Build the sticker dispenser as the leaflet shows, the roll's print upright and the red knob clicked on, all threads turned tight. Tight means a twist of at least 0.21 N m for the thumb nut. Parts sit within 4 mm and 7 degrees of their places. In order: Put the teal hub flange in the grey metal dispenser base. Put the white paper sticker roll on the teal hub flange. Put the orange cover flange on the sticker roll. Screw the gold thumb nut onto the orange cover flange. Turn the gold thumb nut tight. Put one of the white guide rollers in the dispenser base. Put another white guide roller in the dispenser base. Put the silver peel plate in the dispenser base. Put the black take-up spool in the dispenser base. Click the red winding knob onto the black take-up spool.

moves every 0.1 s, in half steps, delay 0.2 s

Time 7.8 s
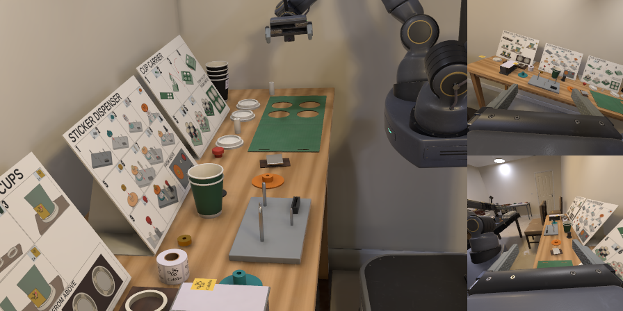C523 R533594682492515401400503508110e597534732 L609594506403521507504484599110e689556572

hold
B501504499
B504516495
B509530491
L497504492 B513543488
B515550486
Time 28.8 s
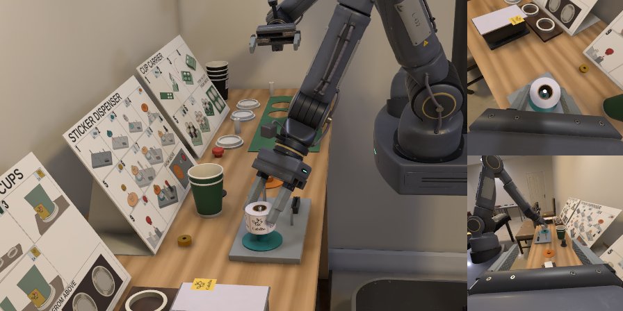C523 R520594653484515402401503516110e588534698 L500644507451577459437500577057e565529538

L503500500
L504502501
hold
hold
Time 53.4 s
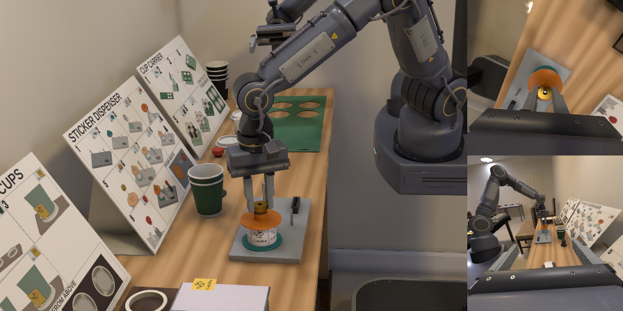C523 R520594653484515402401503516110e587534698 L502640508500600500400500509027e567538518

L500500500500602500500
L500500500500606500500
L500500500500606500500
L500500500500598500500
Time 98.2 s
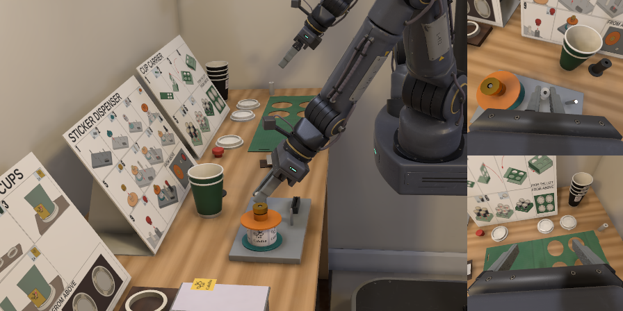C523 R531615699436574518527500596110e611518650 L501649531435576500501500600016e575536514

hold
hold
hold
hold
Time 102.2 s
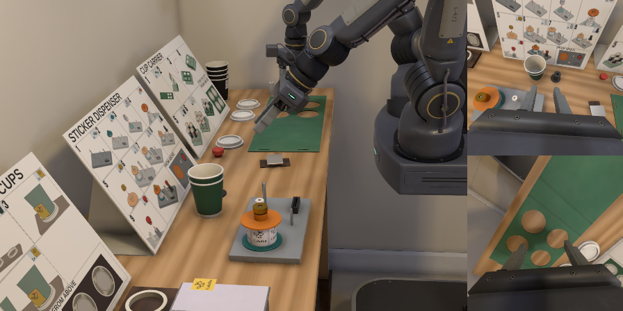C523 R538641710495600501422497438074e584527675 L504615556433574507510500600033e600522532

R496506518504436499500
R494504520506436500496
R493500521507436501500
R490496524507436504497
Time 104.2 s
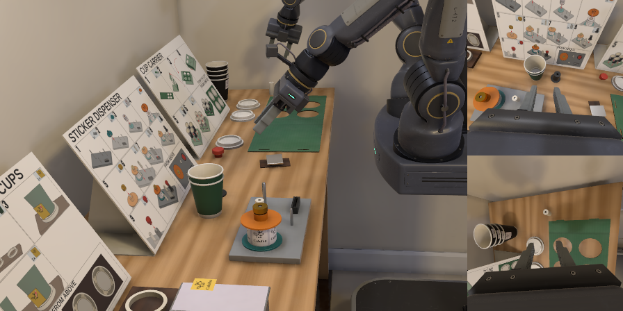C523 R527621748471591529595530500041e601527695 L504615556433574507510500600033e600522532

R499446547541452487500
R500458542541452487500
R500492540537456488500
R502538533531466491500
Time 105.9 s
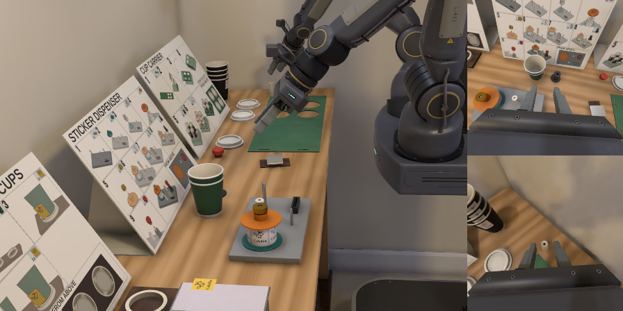C523 R526640765459576550577500564035e582536697 L504615556433574507510500600033e600522532

R487532516
R483544517
R486546514
R494538509
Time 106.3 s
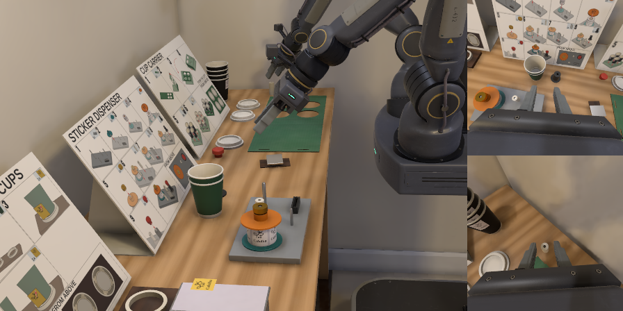C523 R523647768459577550577500564035e576541699 L504615556433574507510500600033e600522532

R499530504
R500516500
hold
hold
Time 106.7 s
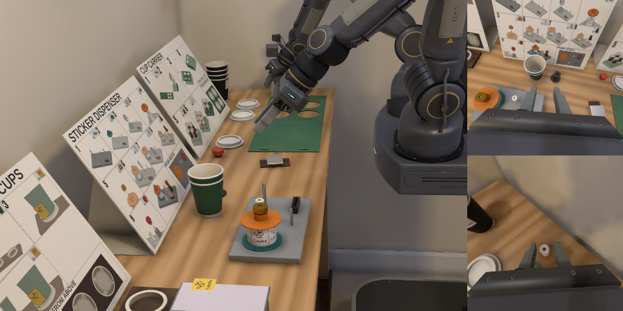C523 R522654769459577550577500564035e570546700 L504615556433574507510500600033e600522532

R501498499500500500465
hold
hold
hold
hold
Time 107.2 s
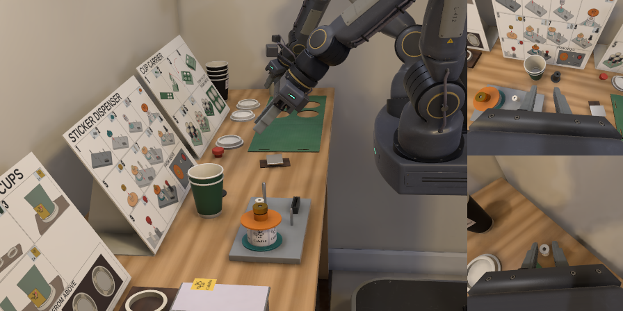C523 R522654769459577550577500564018e570546700 L504615556433574507510500600033e600522532

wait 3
R503478494
R500458486500498500500
R496456459500490500500
R493464431500478500500
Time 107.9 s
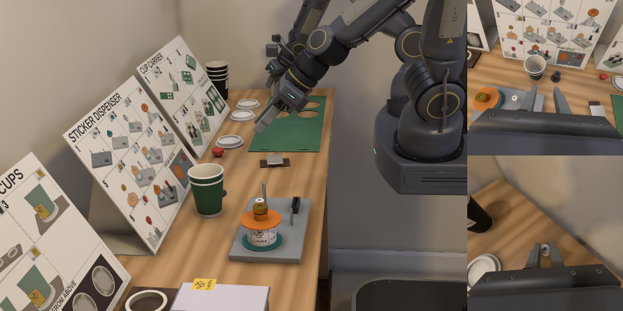C523 R522650768459577550577500564018e574543699 L504615556433574507510500600033e600522532

R491476410500472500500e528464472
R490482397500470500500e524468467
R489486394500468500500e517470463
R489486394500468500500
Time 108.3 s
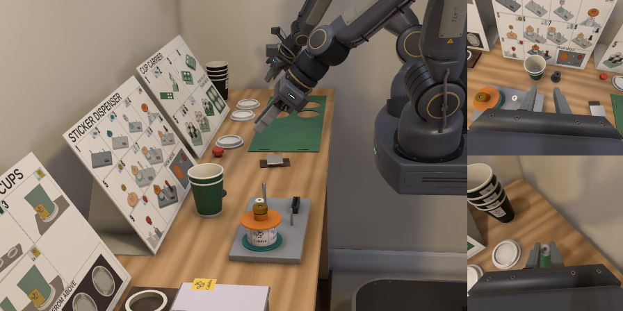C523 R520644752451576542565500576018e579535692 L504615556433574507510500600033e600522532

R489484391499468499500
R491486393499470499500
R491486393499468501500
R489486394499470501500
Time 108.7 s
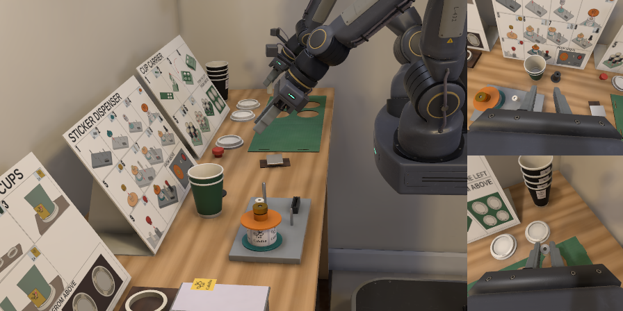C523 R517641729443577529545500589018e583529684 L504615556433574507510500600033e600522532

R492486402500472500500
R494488415500476500500
R495492442500482500500
R498496467500490500500
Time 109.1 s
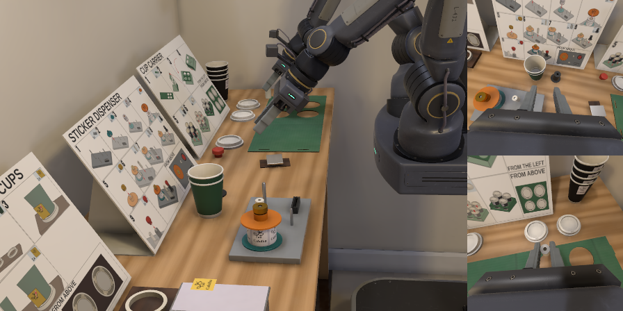C523 R515638707438577516525500597018e587526678 L504615556433574507510500600033e600522532

hold
R501498499
hold
hold
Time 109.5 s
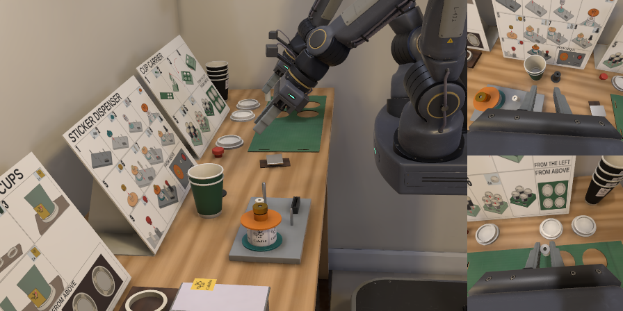C523 R514638700437577512519500598018e588525677 L504615556433574507510500600033e600522532

hold
hold
R501498501
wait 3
B499502500
B498508500
B496517500
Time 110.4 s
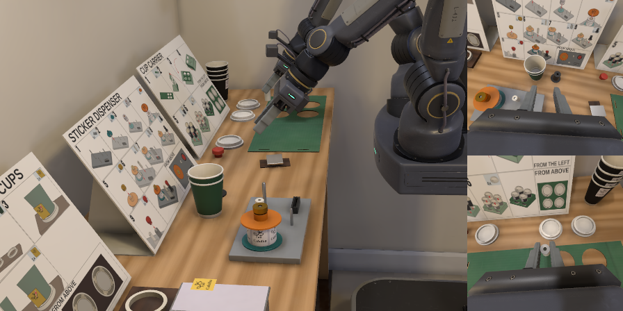C523 R514638700437577512519500598018e588525677 L504615556433574507510500600033e600522532

B493526500
R501496496500500500500 L503500494500500500500 B491534500
B489542500
B487549500
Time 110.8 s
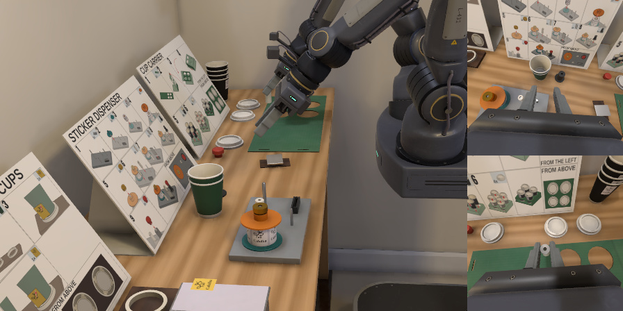C523 R515638690437577512519500598018e589525666 L505615545433574506510500600033e601522521

B485554500
R501498496 B484558500
B483562500
B483564500
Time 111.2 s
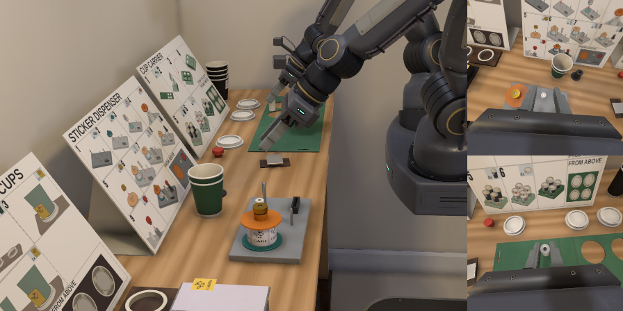C523 R517638669437577512519500598018e591525642 L506615524433574506510500600033e603522496

B482567500
L501500496 B483564500
B483563500
B484562500
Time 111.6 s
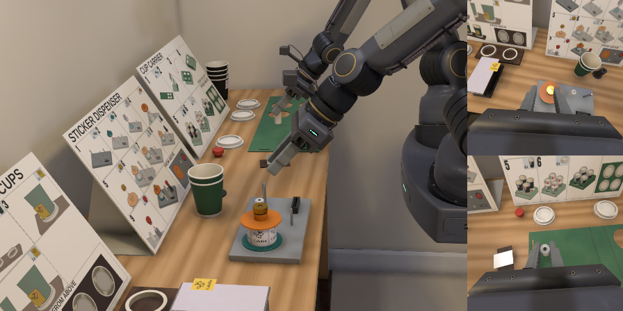C523 R519638639437577512519500598018e593525612 L509615494433574506510500600033e605522467

B485558500
B486552500
B487546500
B489539500
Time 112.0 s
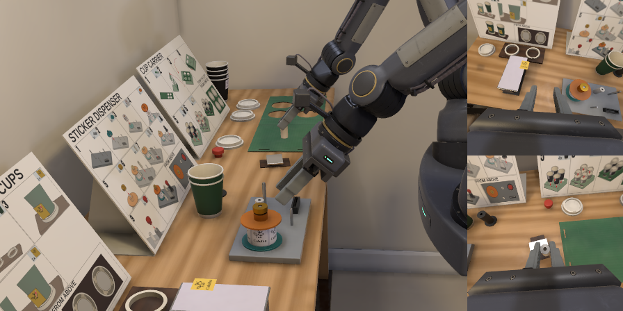C523 R521638611437577512519500598018e595525586 L510615466433574507510500600033e607522440

B491532500
B494523500
B497514500
hold
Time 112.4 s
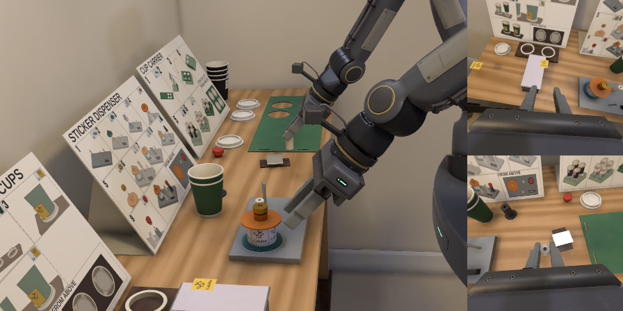C523 R522638594437577512519500598018e596525571 L512615450433574507510500600033e608522425

hold
hold
hold
hold
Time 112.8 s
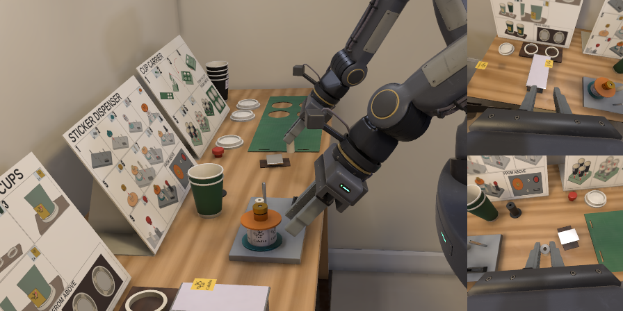C523 R522638593437577512519500598018e596525570 L512615448433574506510500600033e608522424

R500496477500492500500
R497494452500482500500
R495492428500472500500
R497490412500466500500
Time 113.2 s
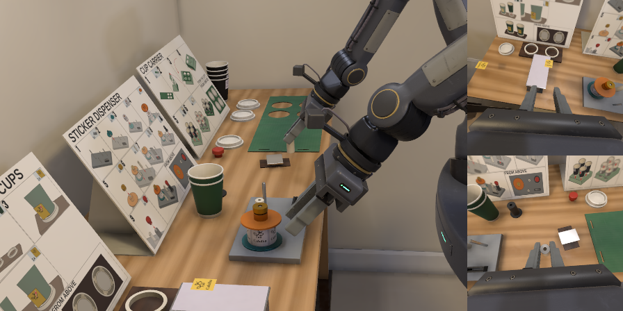C523 R522637589437577509515500599018e597525569 L512615448433574506510500600033e608522424

R499490407500464500500
R501490405499464501500
R504492400499466501500
R508492392500466500500
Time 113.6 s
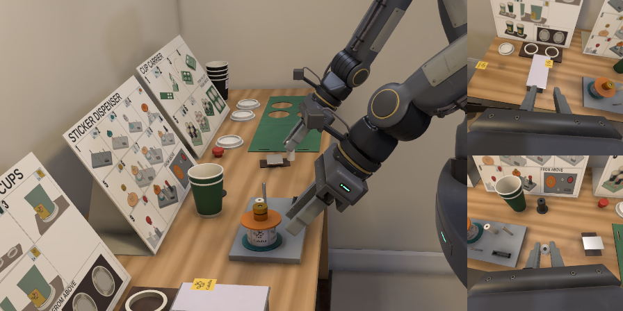C523 R521635570436577493489500599018e600524571 L512615448433574506510500600033e608522424

R514492390500464500500
R518494388500464500500
R516502395499470499500
R514510407499478499500
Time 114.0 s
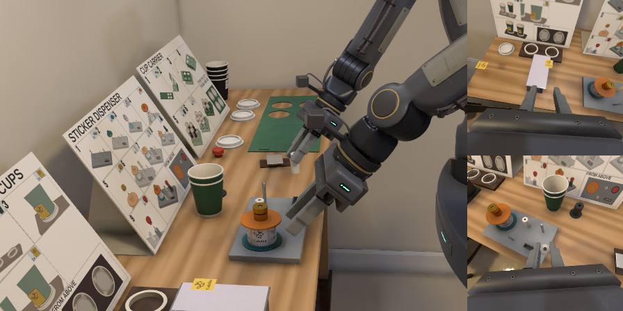C523 R523634544441577475460499592018e600524569 L512615448433574506510500600033e608522424

R508514432499488501500
R507514456
R504506482
hold
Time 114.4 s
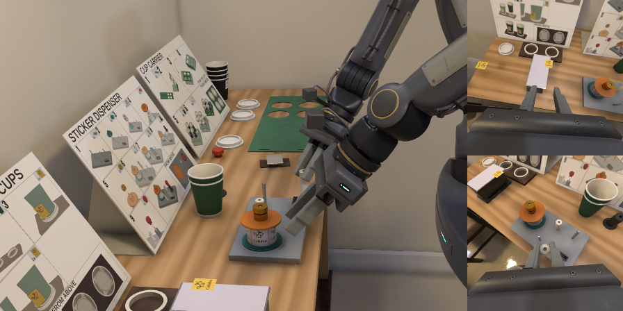C523 R525636528444577468451500587018e595524557 L512615448433574506510500600033e608522424

hold
hold
hold
hold
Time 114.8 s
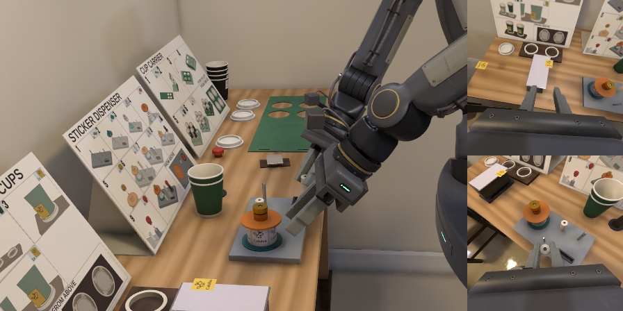C523 R525637527444576468451500587018e595524556 L512615448433574506510500600033e608522424

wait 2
R486502489
R470506476
R464506473
R469506478
R482506485
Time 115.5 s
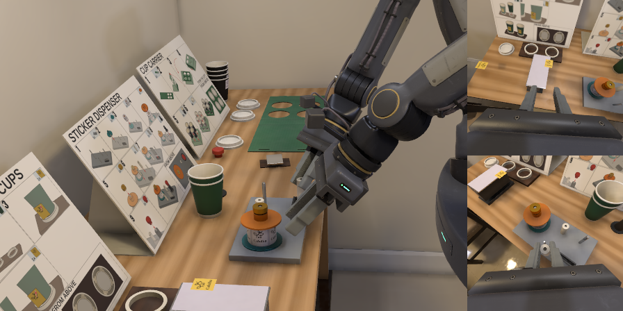C523 R519638523444577468451500587018e591526553 L512615448433574506510500600033e608522424

R493508493
R499508499
R501508501
hold
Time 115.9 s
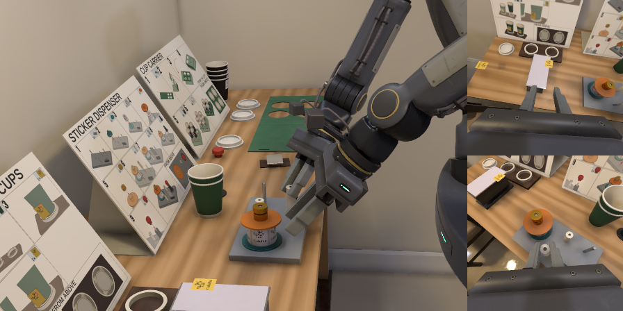C523 R516640521444576468451500587018e587527550 L512615448433574506510500600033e608522424

hold
R501500501
hold
hold
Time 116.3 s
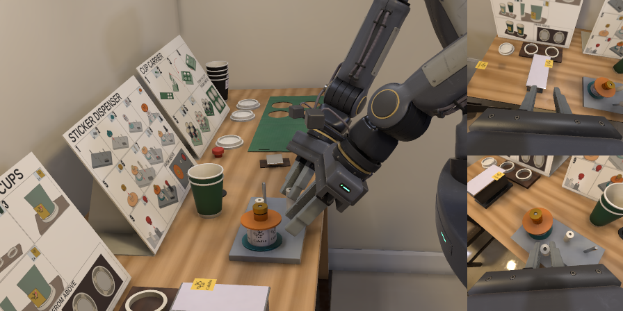C523 R516641521444576468451500587018e587528549 L512615448433574506510500600033e608522424

hold
R503514500
R503530500
R501534501
R501530501
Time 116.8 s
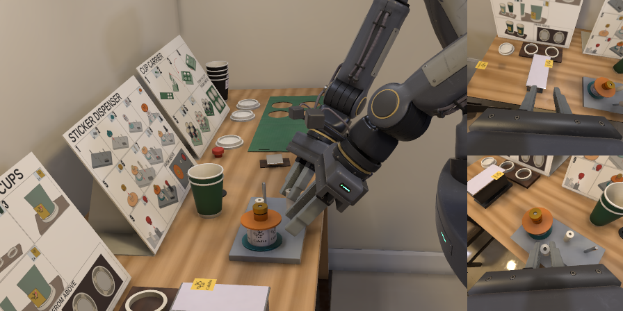C523 R516644521444576468451500587018e584530546 L512615448433574506510500600033e608522424

R503524500
R503514500500500500516
R503506500
R501500501
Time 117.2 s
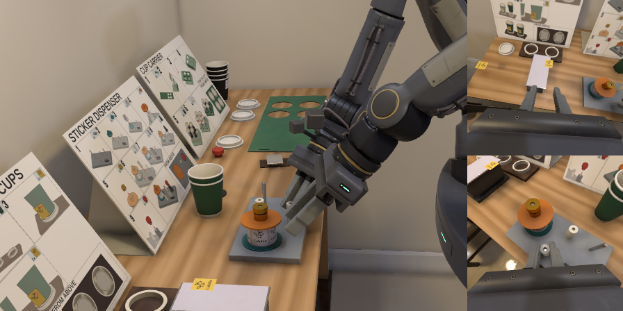C523 R516650521444577468451500587018e580533541 L512615448433574506510500600033e608522424

hold
hold
hold
hold
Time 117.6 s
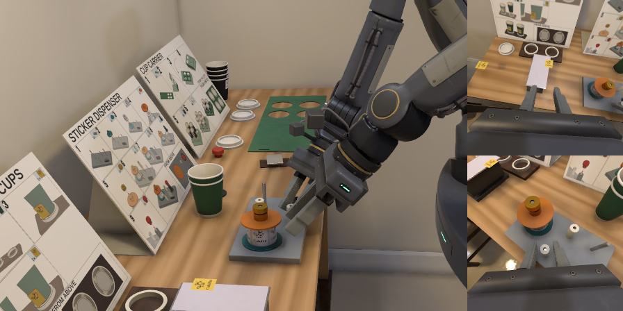C523 R516650521444577468451500587034e580533541 L512615448433574506510500600033e608522424

hold
R514482508
R526464520499502499500
R524462535496512493500
R516474547490522485504
R507488552489528480500
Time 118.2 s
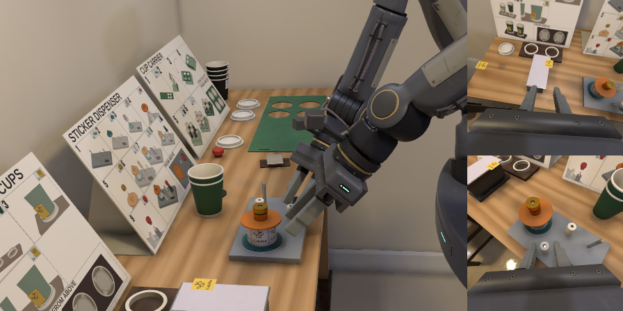C523 R520645524444577469452501588034e586528548 L512615448433574507510500600033e608522424

R502496552490528482500
R497498548490528482500
R496498552489530480503e509532627
R495498565486536477500e513538617
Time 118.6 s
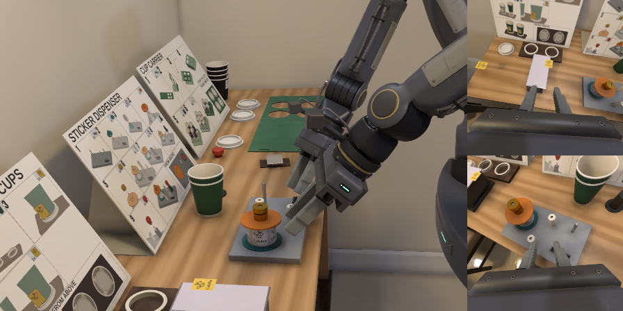C523 R521643535449582473472514595038e589529571 L512615448433574507510500600033e608522424

R498500571483540472500e516536595
R498498576481544468500e517532573
R499498583480550466505e517528559
R498500585480552466500e512524545
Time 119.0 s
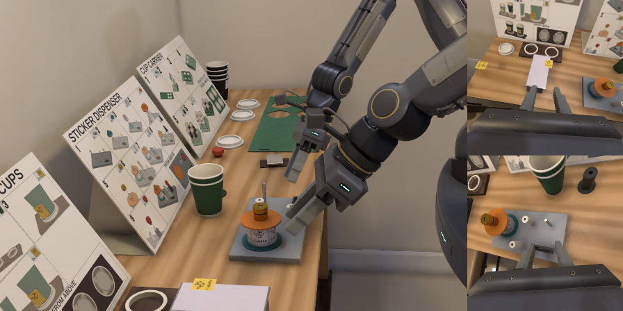C523 R519643550459588477505527596040e592537593 L512615448433574506510500600033e608522424

R496500586480552466500e506524534
R496498586479552465500e500524528
R498496585479552465504
R495498585480552466500
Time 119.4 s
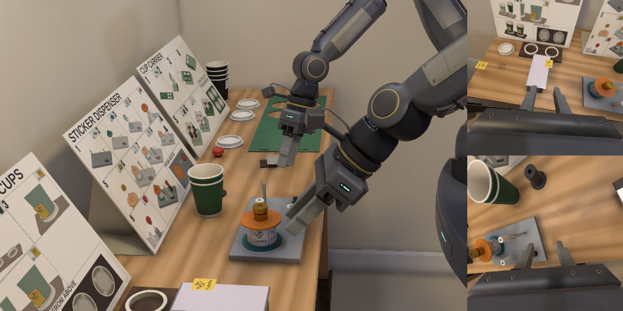C523 R518643568474593476548534581045e594542601 L512615448433574506510500600033e608522424

R495498582481550465503
R498496582481550465500
R496496583480552466500
R496496581480550466500
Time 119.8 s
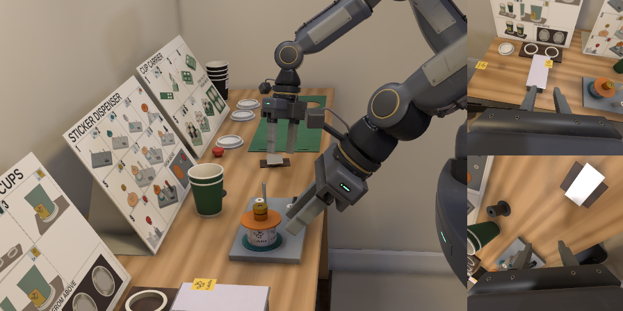C523 R517642587489594468583527549052e591548606 L512615448433574506510500600033e608522424

R495496582481550465504
R493502581484542470500
R495510574489532480500
R498514559494518489500
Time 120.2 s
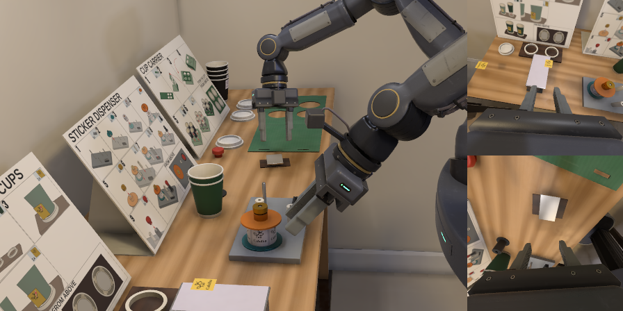C523 R516641606498590457599507511056e585559611 L512615448433574506510500600033e609522424

R499514541
R500508520
R500502506
hold
